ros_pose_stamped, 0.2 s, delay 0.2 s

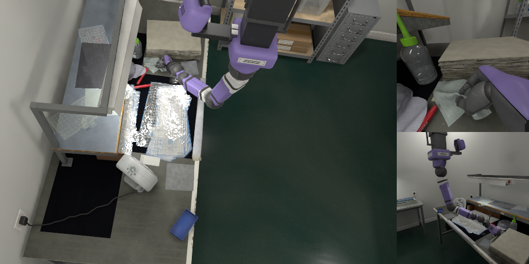R 393 -424 17, 66 -10 -75, -15 -99 -1, 0, tips 15 37 122, 16 59 122, 6 36 87, -9 31 78, -18 32 70. Camera 263 925 1783, -8 -46 -88, -99 -7 13
pose: {position: {x: 0.3934, y: -0.4242, z: 0.0168}, orientation: {x: 0.931, y: -0.074, z: 0.356, w: 0.023}}
gripper: {position: 0.0000}
thumb: {thumb_x: 0.0149, thumb_y: 0.0366, thumb_z: 0.1221}
index: {index_x: 0.0162, index_y: 0.0594, index_z: 0.1217}
middle: {middle_x: 0.0064, middle_y: 0.0362, middle_z: 0.0868}
ring: {ring_x: -0.0085, ring_y: 0.0313, ring_z: 0.0779}
little: {little_x: -0.0182, little_y: 0.0324, little_z: 0.0703}

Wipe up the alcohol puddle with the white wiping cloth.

pose: {position: {x: 0.3897, y: -0.4236, z: 0.0205}, orientation: {x: 0.931, y: -0.074, z: 0.356, w: 0.023}}
thumb: {thumb_x: 0.0150, thumb_y: 0.0433, thumb_z: 0.1222}
index: {index_x: 0.0166, index_y: 0.0544, index_z: 0.1203}
middle: {middle_x: 0.0063, middle_y: 0.0369, middle_z: 0.0868}
ring: {ring_x: -0.0085, ring_y: 0.0311, ring_z: 0.0775}
little: {little_x: -0.0176, little_y: 0.0328, little_z: 0.0708}
